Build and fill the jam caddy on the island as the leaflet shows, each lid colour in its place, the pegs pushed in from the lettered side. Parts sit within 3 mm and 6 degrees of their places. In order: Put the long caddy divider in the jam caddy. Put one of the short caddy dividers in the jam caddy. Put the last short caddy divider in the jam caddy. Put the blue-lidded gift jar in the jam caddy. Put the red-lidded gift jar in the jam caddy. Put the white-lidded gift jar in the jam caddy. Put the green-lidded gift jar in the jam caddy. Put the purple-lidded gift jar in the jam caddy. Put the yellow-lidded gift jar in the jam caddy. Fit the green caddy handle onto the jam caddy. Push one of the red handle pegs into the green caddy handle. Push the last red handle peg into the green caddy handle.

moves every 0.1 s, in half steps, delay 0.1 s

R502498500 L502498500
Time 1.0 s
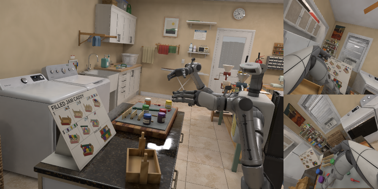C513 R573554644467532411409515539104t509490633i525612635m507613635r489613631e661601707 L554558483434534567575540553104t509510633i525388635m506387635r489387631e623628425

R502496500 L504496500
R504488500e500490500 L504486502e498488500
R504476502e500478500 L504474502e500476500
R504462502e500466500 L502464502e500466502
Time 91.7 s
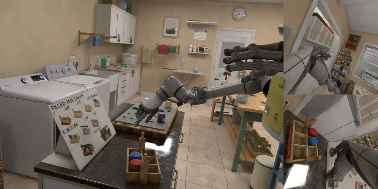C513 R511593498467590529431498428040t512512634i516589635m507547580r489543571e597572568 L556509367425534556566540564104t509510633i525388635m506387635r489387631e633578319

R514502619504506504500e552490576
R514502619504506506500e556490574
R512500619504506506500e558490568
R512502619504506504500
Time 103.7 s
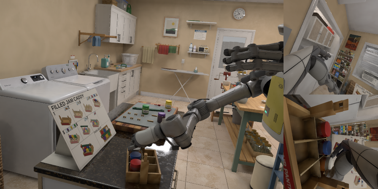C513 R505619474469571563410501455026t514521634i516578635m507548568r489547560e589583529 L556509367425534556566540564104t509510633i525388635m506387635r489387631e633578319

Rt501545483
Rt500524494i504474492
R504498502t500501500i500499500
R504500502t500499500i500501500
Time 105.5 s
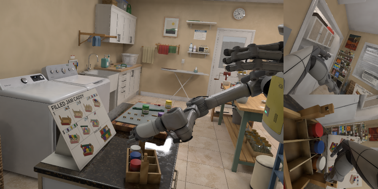C513 R505607475469571563411500455040t512512634i516589636m507547580r489544571e586578531 L556509367425534556566540564104t509510633i525388635m506387635r489387631e633578319

R507408538
R510440573500496500500e501478568
R515474605502496500500e518492595
R516496619502494500500e532502604
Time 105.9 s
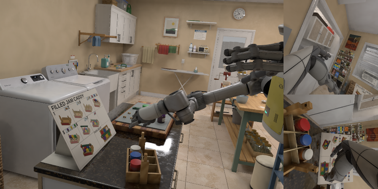C513 R506594487467571562412500452039t512513634i516589636m507547580r489544571e587573544 L556509366425534556566540564104t509510633i525388635m506387635r489387631e633578319

R516500619500494500500e540502601
R515502617500494500500e546500601
R515502615500494500500e550498596
R515502615500494500500e554494594
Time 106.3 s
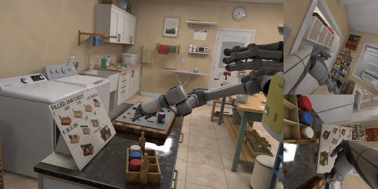C513 R509594511463571560414500448039t512513634i516589635m507547580r489544571e596574566 L556509367425534556566540564104t509510633i525388635m506387635r489387631e633579319

R515502615500494500500
R515502617500494500500
R515502617500494500500
R515502617500494500500
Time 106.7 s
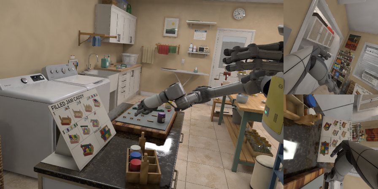C513 R511595535461571558417500444039t512513634i516589636m507547580r489544571e609571584 L556509367425534556566540564104t509510633i525388635m506387635r489387631e633578319

R515502615500494500500
R515500615500494500500e568468567
R515500615500494500500
R515502617500494500500
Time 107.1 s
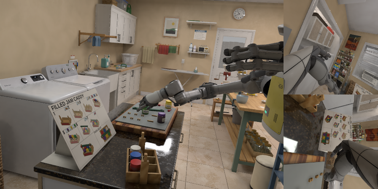C513 R514595558458571557420500440039t512513634i516589636m507547580r489544571e624566598 L556509367425534556566540564104t509510633i525388635m506387635r489387631e633579319

R515502617500492500500
R515502617500492500500
R515500615500494500500
R515502615500494502500
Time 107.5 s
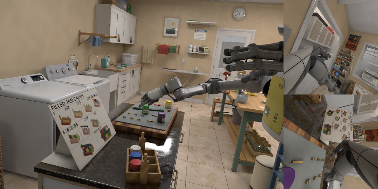C513 R516596582455571555423501436039t512513634i516589636m507547580r489544571e637559607 L556509367425534556566540564104t509510633i525388635m506387635r489387631e633579319

R515500613500494502500
R517504611500494500500
R514506603500494500500
R511512587500494500500
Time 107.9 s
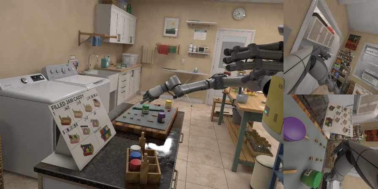C513 R518597604453571553426500433039t512513634i516589636m507547580r489544571e645551612 L556509367425534556566540564104t509510633i525388635m506387635r489387631e633579319

R509516565
R507518538
R505516516
hold
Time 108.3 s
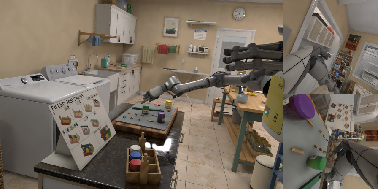C513 R519601613452571552427500432039t512513634i516589636m507547580r489544571e647549612 L556509367425534556566540564104t509510633i525388635m506387635r489387631e633579319

hold
hold
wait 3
R502498498
hold
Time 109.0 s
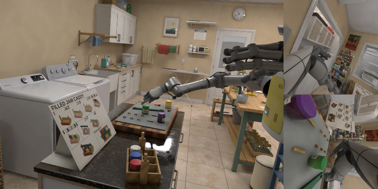C513 R519601613452571552427500432039t512513634i516589636m507547580r489544571e647549612 L556509367425534556566540564104t509510633i525388635m506387635r489387631e633579319

R502498498
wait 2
R502514500i500499500
R502528500t500503500i500496500
R502532500i500495500
